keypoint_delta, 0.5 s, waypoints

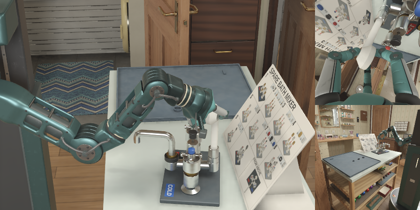R 147 730 1271, 41 66 63, -86 5 51, 32, tips 0 -29 153, 19 11 150, -19 11 151. Base. Camera 956, 0 48 88, 100 1 0

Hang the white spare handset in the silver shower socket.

R530500481433501546448499506t500510497i494496497m507496497 B500500500
